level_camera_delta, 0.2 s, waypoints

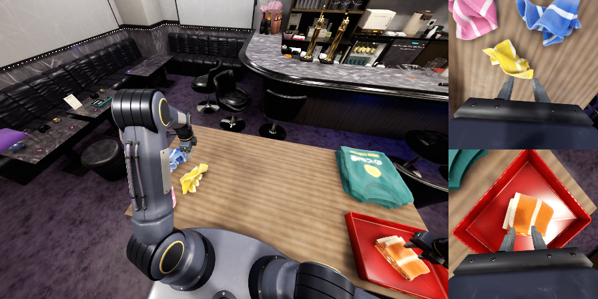R 742 700 75, 21 97 9, 56 -5 -83, 33. L -182 627 505, 0 100 0, 6 0 100, 40. Base. Camera 820, 0 76 65, 100 0 0

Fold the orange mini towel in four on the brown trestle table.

R494506508492488501500 L500500500500500500500 B500500500
